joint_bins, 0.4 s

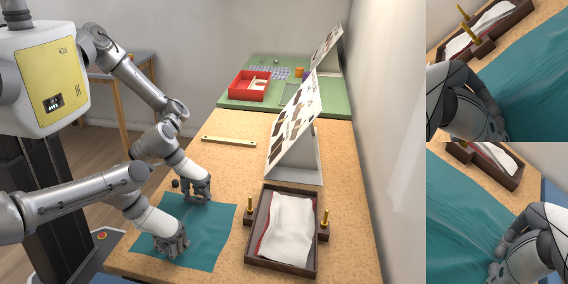R joints 55 62 -75 118 -148 67 -97, 536 -213 1, 1 0 -100, 100 -2 1, 0, tips 18 38 121, 19 63 121, 7 46 79, -11 43 71. L joints 38 19 -68 111 5 -95 79, 538 -23 0, 1 0 -100, -100 2 -1, 0, tips 19 -44 119, 20 -59 120, 7 -47 73, -11 -43 65. Torso joints 719. Base. Camera 809 -685 627, -26 82 -50, 96 29 -3

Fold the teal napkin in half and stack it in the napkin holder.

128 129 128 128 129 126 128 44 127 125 129 127 131 129 128 128 128 128 128 128 128 128 128 128 128 128 128 0 128 129 129 128 127 129 128 127 129 128 127 129 128 128 128 128
